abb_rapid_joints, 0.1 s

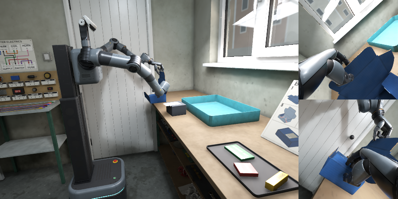R joints 79 27 -119 61 36 44 47, 598 96 874, 1 52 -86, 0 86 52, 28, tips 18 31 121, 26 74 124, 6 77 124, -13 40 64. L joints 118 76 -139 109 32 -18 95, 671 235 1066, 25 -5 -97, -95 18 -26, 7, tips 17 -29 123, 25 -64 125, 6 -42 72, -13 -39 64. Torso joints 678. Base. Camera 275 -1329 1192, 16 96 -23, 98 -18 -6
T_ROB_R: MoveAbsJ [78.9,26.8,-118.8,60.8,35.7,44.2,47.0], vmax, fine, tool0;
T_ROB_R: g_MoveTo 28.4;
T_ROB_R: Set_thumb [17.6,30.6,121.3];
T_ROB_R: Set_index [26.0,74.4,124.3];
T_ROB_R: Set_middle [5.6,76.5,123.9];
T_ROB_R: Set_ring [-13.2,40.3,64.4];
T_ROB_L: MoveAbsJ [118.3,76.1,-138.6,109.0,31.9,-18.2,94.7], vmax, fine, tool0;
T_ROB_L: g_MoveTo 7.3;
T_ROB_L: Set_thumb [17.1,-29.3,123.4];
T_ROB_L: Set_index [25.0,-64.1,124.9];
T_ROB_L: Set_middle [5.6,-42.2,72.0];
T_ROB_L: Set_ring [-13.1,-39.4,63.8];
Set_torso [677.8];
Set_base [0.0,0.0,0.0];

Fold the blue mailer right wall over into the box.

T_ROB_R: MoveAbsJ [79.3,25.9,-120.2,60.1,35.2,43.4,48.1], vmax, fine, tool0;
T_ROB_R: g_MoveTo 13.2;
T_ROB_R: Set_thumb [16.6,19.6,123.3];
T_ROB_R: Set_index [26.0,73.4,124.3];
T_ROB_R: Set_middle [5.6,73.5,123.9];
T_ROB_R: Set_ring [-13.1,40.2,63.6];
T_ROB_L: MoveAbsJ [118.3,75.7,-138.6,108.6,32.2,-18.0,94.7], vmax, fine, tool0;
T_ROB_L: g_MoveTo 9.5;
T_ROB_L: Set_thumb [17.3,-29.2,123.8];
T_ROB_L: Set_index [25.5,-64.0,124.6];
T_ROB_L: Set_middle [5.6,-44.1,75.1];
T_ROB_L: Set_ring [-13.1,-40.4,66.8];
